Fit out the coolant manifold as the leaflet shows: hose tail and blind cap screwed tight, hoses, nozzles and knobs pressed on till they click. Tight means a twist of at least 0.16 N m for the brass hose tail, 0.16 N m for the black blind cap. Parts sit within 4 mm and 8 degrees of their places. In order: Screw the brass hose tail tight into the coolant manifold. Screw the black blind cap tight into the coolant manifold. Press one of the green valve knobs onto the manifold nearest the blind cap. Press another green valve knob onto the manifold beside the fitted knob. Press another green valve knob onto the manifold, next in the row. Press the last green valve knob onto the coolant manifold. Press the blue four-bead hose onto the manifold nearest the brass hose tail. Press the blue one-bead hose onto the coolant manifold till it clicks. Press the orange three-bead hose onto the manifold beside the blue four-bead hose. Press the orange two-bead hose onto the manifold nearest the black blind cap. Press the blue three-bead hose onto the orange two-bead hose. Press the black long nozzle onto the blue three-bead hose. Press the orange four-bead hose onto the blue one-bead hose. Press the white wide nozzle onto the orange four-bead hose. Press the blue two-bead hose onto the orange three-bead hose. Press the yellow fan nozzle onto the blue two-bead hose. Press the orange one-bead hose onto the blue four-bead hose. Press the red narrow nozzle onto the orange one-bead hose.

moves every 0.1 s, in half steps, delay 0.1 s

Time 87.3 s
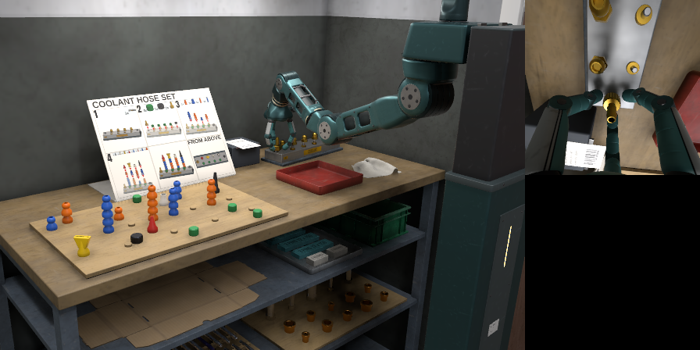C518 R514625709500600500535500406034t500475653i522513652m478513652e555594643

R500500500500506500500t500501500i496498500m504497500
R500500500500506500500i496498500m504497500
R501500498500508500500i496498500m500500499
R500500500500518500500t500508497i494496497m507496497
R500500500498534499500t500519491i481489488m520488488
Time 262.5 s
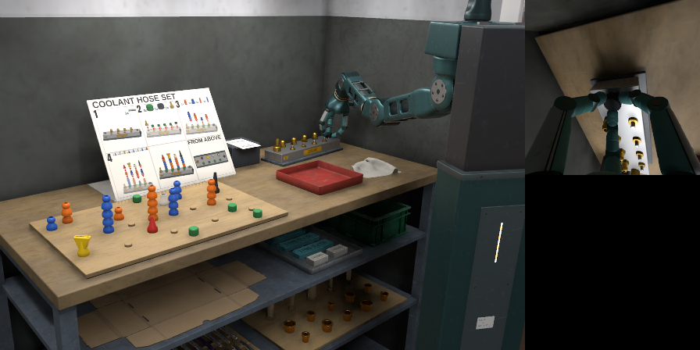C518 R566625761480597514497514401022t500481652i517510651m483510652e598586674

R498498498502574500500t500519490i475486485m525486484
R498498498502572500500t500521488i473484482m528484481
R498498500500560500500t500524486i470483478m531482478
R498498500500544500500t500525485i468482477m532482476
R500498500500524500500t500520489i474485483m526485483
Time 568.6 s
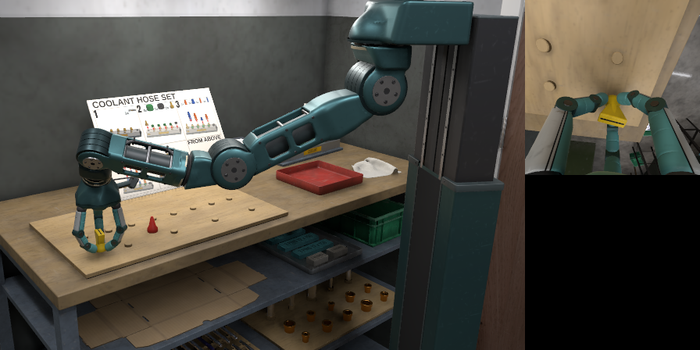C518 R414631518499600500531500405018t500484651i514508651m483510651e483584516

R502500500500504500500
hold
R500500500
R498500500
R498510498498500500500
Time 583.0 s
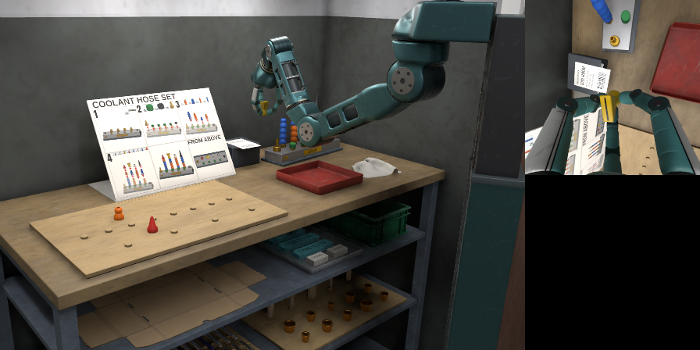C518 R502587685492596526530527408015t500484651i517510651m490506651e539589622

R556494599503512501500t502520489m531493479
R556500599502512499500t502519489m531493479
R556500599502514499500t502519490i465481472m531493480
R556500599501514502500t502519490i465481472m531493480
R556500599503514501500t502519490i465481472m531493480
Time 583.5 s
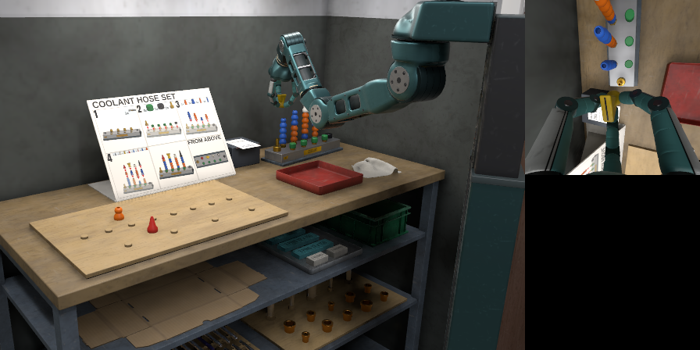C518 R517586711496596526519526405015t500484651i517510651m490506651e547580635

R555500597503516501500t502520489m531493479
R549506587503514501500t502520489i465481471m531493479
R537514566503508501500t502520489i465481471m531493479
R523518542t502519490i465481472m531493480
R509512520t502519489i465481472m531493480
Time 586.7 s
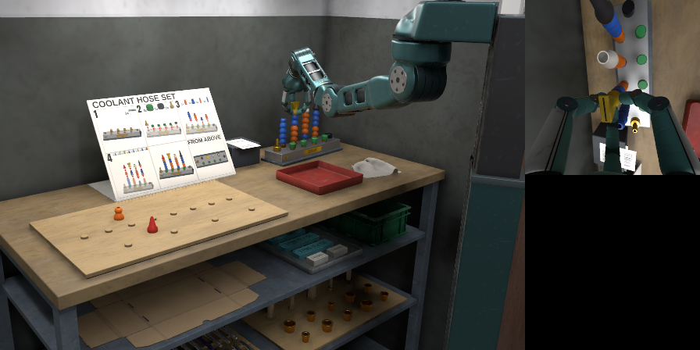C518 R529597733499594533512533406015t500484651i517510650m490506651e556573642

Rt502519490i465481473m531495481
Rt502519490i465481473m531495481
R499524503t502519490i465481473m531495481
R499514503t502519490i465481473m531495481
R498508501t502519490i465481473m531495481
Rt502519490i465481473m530496481
R498508501t502519490i465481473m531496481
Rt502519490i465481473m531496481
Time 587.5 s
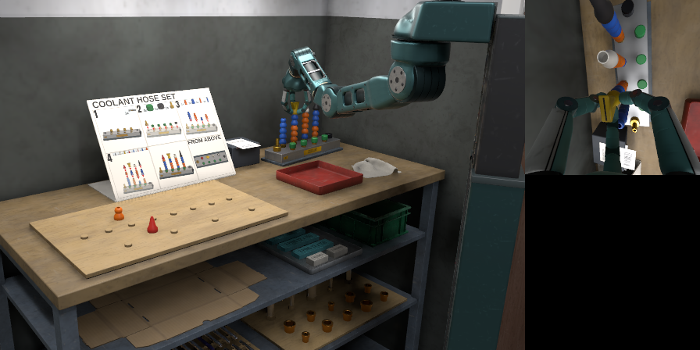C518 R529597733499595532512532406015t500483651i517510651m490506651e556573642

Rt502519490i465481473m530496481
Rt501512494i477488486m517494490
Rt500502499i495498498m504500498
Rt500499500i501500500m499500500
Rt500498500m499501500
Rt500498500i501500500m499501500
Rt500498500i501500500m498501500
Rt500492500i506504500m490506500
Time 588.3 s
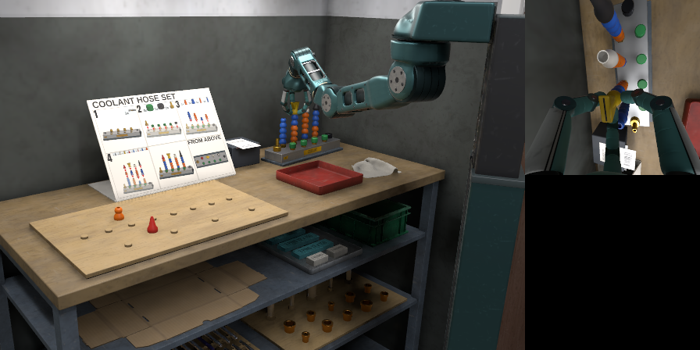C518 R529598733499595532512532406021t500481651i520511651m488507651e556573642

Rt500484501i513508501m484509501
Rt500482500i514508501
Rt500492501i507504501m490506501
Rt500499500i501500500
Ri497498500m498501500
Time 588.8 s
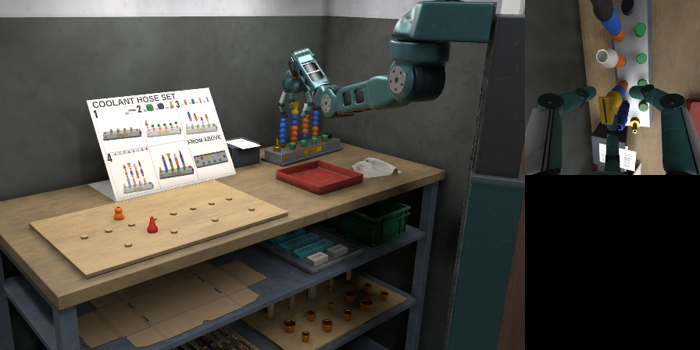C518 R529598733499595531512531406054t500464652i533519652m472516652e556574642

Rt500502500
hold
hold
hold
R500470500
R497444495500498500500
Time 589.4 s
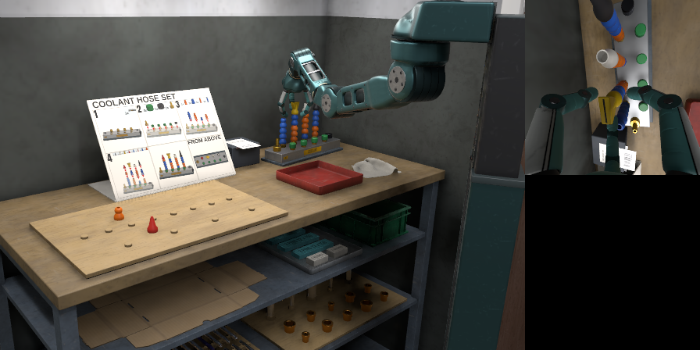C518 R529598733499595531512531406051t500466652i530517652m471517652e556574642

R482438473500494500500
R463456445498488501500
R445476423498488501500
R438492411500490500500
R435502406500490500500
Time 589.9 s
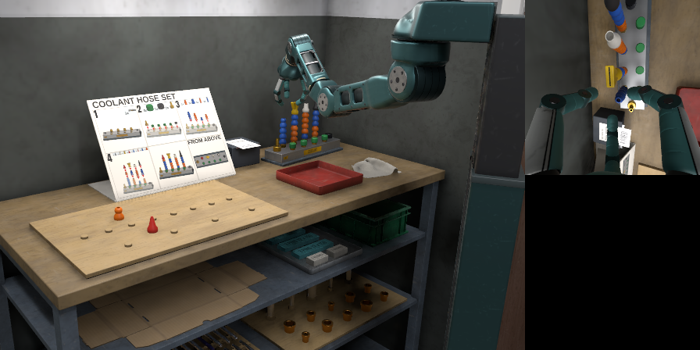C518 R522586724496595531518531407051t500466652i530517652m471517652e552574640

R435502406500490500500
R435502406497488499500
R435500406497488499500
R435502406498486501500
R435502406498486501500
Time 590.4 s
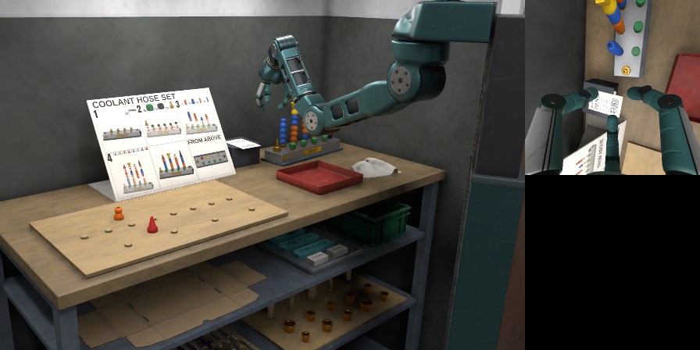C518 R505586700493595531527532409051t500466652i530517652m471517652e542584629

R435500406498484501500
R435500406497484499500
R435500406499482498500
R436500408500480500500
R436500408498480501500
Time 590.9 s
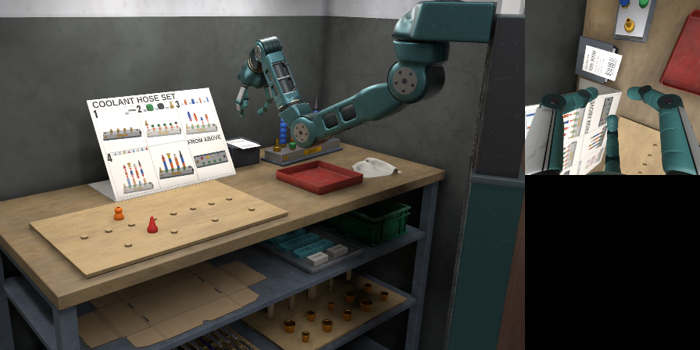C518 R488586675488595529539532414051t500466652i530517652m471517652e533589616

R436500408498480501500
R436500408500478500500
R436500408500478500500
R436500408498478501500
R436500408498476501500
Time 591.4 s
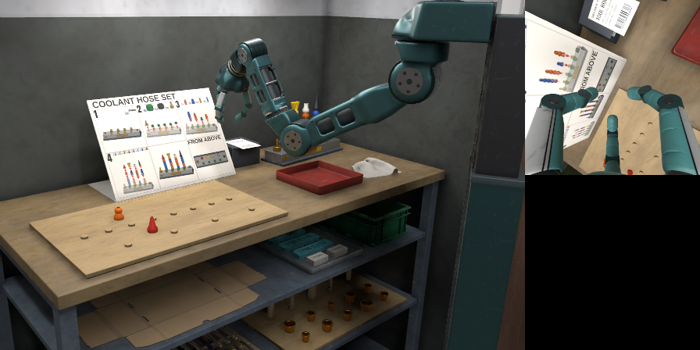C518 R472586651483595527555532423051t500466652i530517652m471517652e525591603

R436498408498474501500
R436498408501474502500
R436500408501474502500
R436502408498474501500
R436502408498474501500
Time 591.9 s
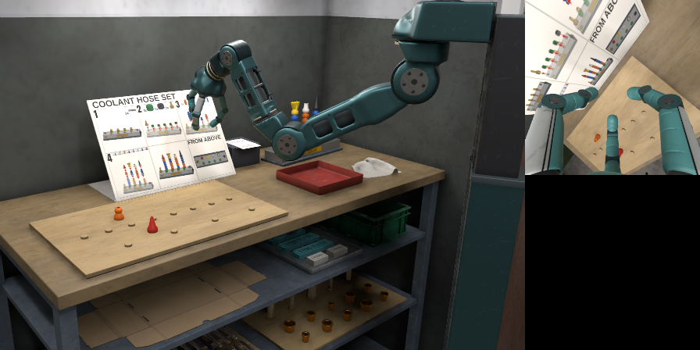C518 R455586627477595522570532437051t500466652i530517652m471517652e519590590

R436506408498474501500
R437514409499474503500
R438522411499474503500
R441532412501476502500
R443540415501480502500
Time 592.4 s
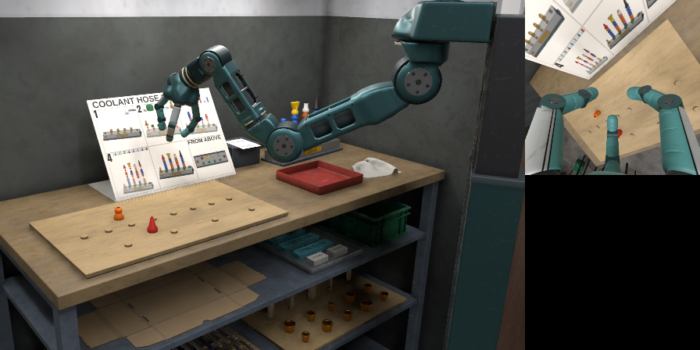C518 R438589603472595516583532454051t500466652i530517652m471517652e515588579

R442550418498484501500
R444558421498486501500
R449566426499486503500
R452572431501488502500
R456578438500492500500
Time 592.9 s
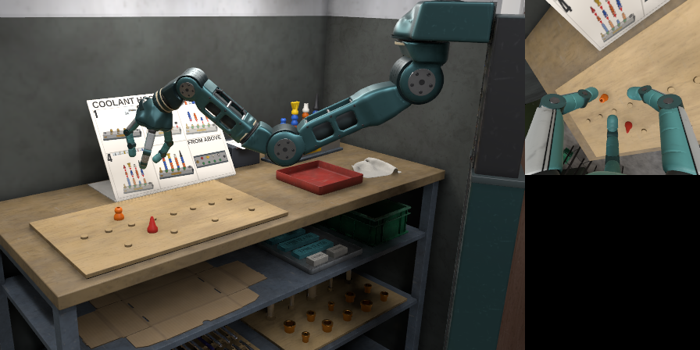C518 R423603582470595511589532467051t500466652i530517652m471517652e514587569

R459578443
R469568456
R477548469499500503500
R488524484
hold
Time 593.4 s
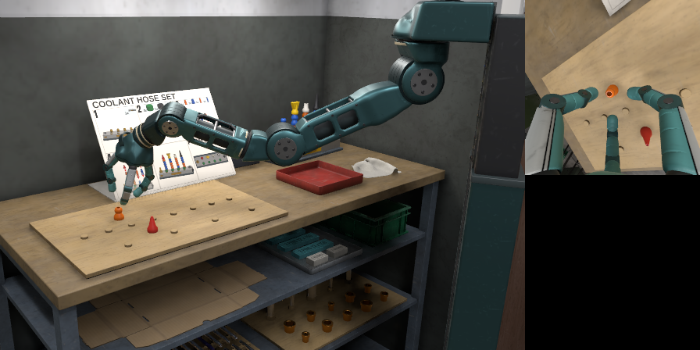C518 R414620568470595510590532471051t500466652i530517652m471517652e512584562

hold
hold
hold
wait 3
R499500503
hold
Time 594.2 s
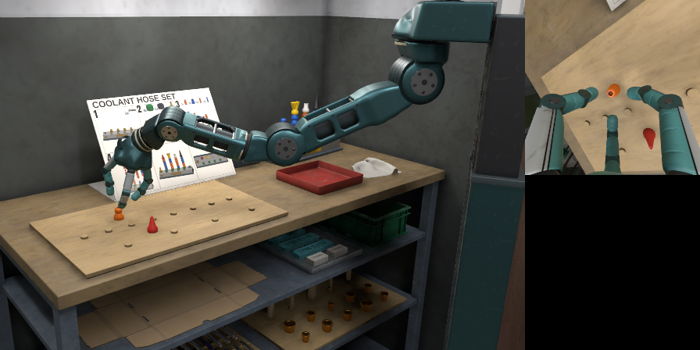C518 R414621567469595510590533471051t500466652i530517652m471517652e512585562

hold
hold
R488518503
R478536506
R482542506
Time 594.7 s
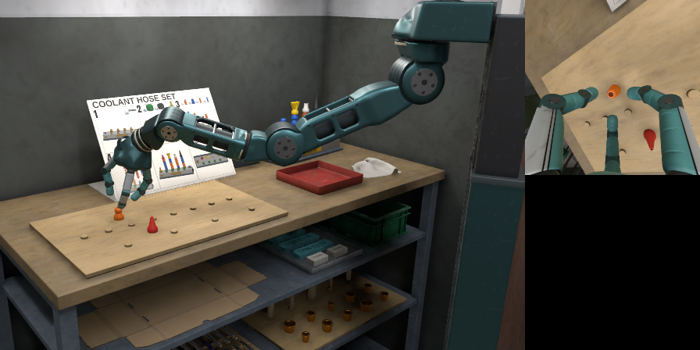C518 R413623568469594510590533471051t500466652i530517652m471517652e512583562

R492534502
R500520500
hold
hold
hold
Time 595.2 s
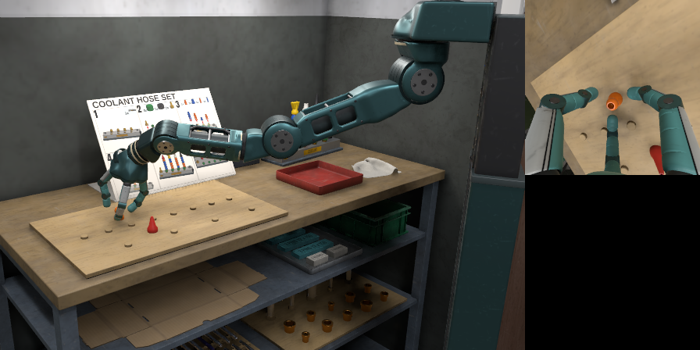C518 R411630569469595510590533471051t500466652i530517652m471517652e510580562

Rt500503500i498499500m502499500
Rt500505500i496498500m504498500
R500500500t500505500
Rt500505500i496498500m504498500
Rt500505500i496498500m504498500
Rt500505500i496498500m504498500
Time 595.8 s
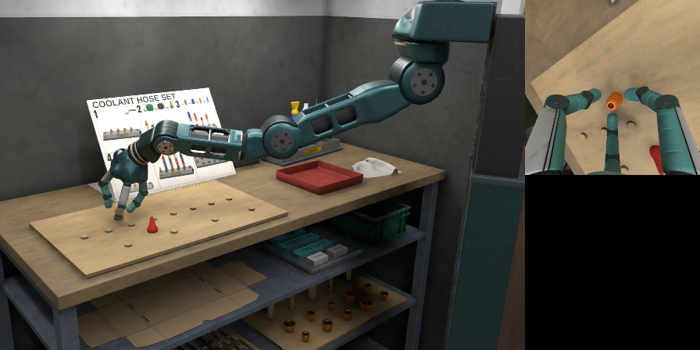C518 R411630569469595510590533471042t500472652i526515652m474515652e510580562

Rt500505500i496498500m504498500
Rt500505500i496498500m504498500
Rt500505500i496498500m504498500
Rt500505500i496498500m504498500
Rt500505500i496498500m504498500
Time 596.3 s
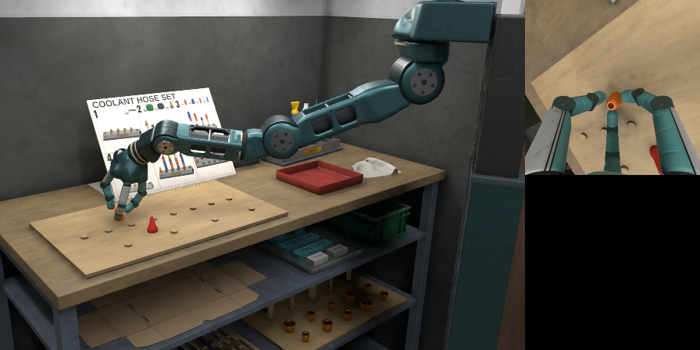C518 R411630569469595510590533471028t500480652i520512652m480512652e510580562

Rt500505500i496498500m504498500
Rt500505500i496498500m504498500
Rt500505500i496498500m504497500
Rt500499500i496498500m500500499
Rt500505497i493496497m508496496
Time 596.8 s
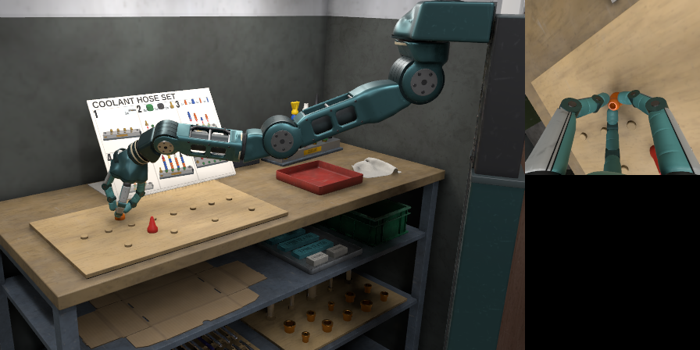C518 R411630569469594510590533471017t500486653i516509653m484509653e510580562

Rt500516491i481489488m521488487
Rt500525485i472484478m530483478
Rt500519489i477487484m525486484
R500498500
R500488500
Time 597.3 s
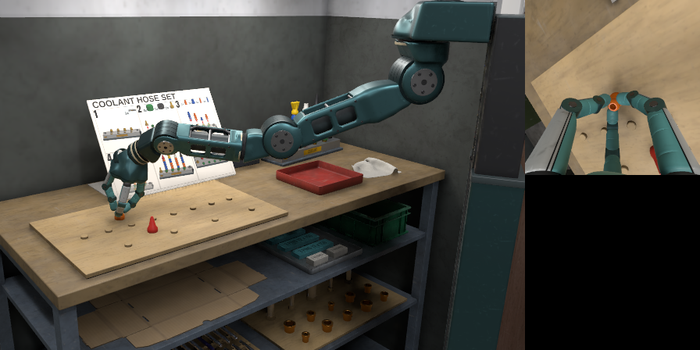C518 R411630569469595510590533471013t500488651i514508652m486508652e510580562

R500478500
R500474500
R500476500
R500484500
hold
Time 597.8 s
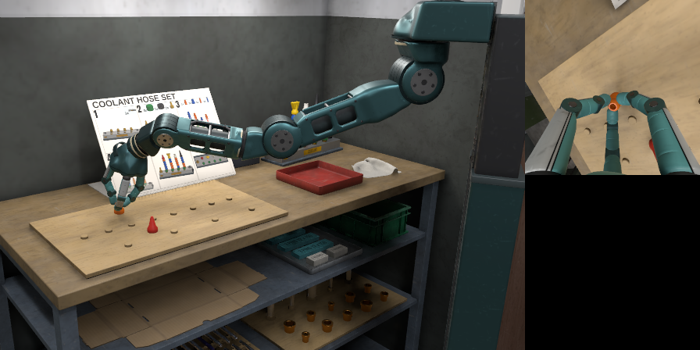C518 R411625569469594510590533471013t500488651i514508652m486508652e510580562

hold
R512478516500504500500
R526454536500508500500
R539434554500512500500
R544426562499514498500t500520488i474485481m527484481
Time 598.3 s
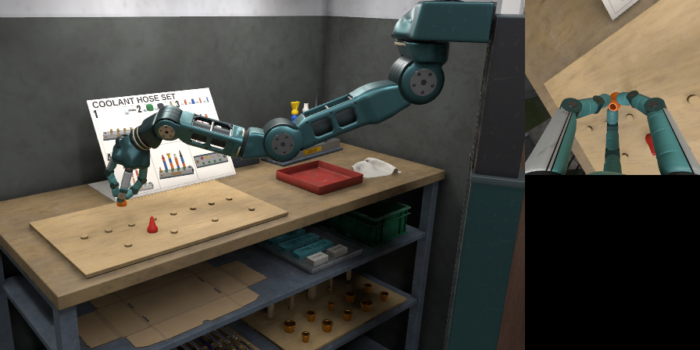C518 R413620572469594511589533468013t500488651i514508652m486508652e512583564

R547420567499516498500t500523486i471484478m530482478
R546418566499516498500t500525484i469482475m533481474
R550420568501516497500i469482474
R551424570501514497500
R555434577499514498500
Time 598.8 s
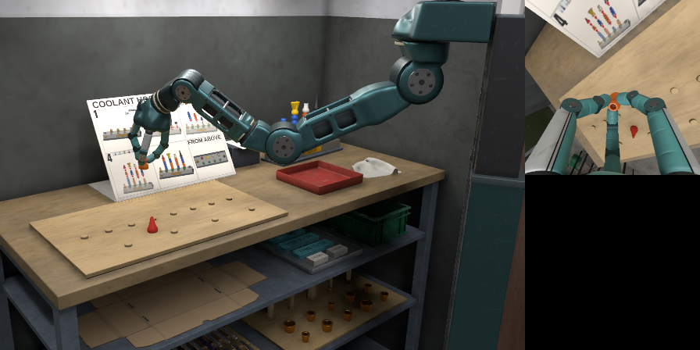C518 R425600588471595514584533457012t500489651i514508652m486508652e513586571

R559448584499516498500
R563466591499520498500
R565482594501524497500
R565494594501524497500
R567498593499522498500
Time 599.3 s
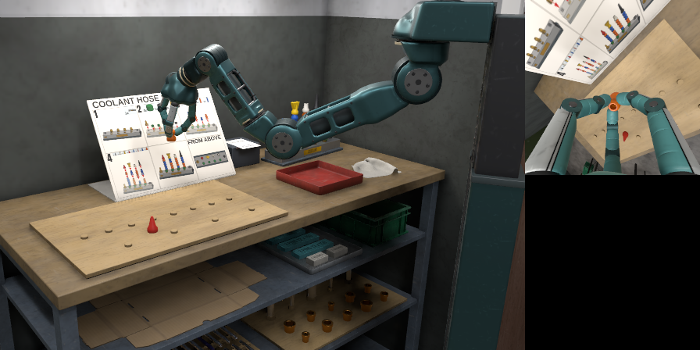C518 R440588610474595518576532444012t500489651i514508651m486508652e514586582

R567500593499520498500
R568500595499520498500
R567500593499520498500
R565498594499522498500
R565498594502522499500
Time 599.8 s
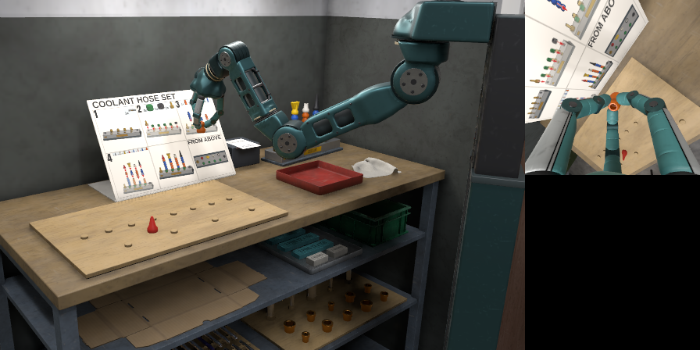C518 R458588635478595521565531430012t500489651i514508651m486508652e520590595

R565500594502520499500
R567500593499520498500
R567498593499520498500
R567498593501520497500
R565500594502520499500
